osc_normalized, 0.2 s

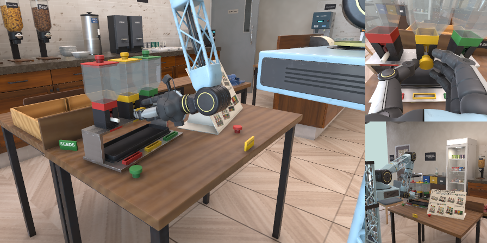R 607 274 143, 90 32 -29, 34 -94 0, 32, tips 0 -28 176, 30 22 178, 0 27 178, -30 21 177. Base. Camera -181 686 409, 76 -56 -33, -59 -80 -1

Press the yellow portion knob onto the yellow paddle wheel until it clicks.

[0.009, 0.004, 0.003, 0.000, 0.000, 0.000, 0.78, 0.000, 0.007, -0.007, 0.000, 0.000, 0.000, 0.000, -0.007, -0.002, 0.000, -0.010, -0.001, 0.000, 0.000, 0.000]
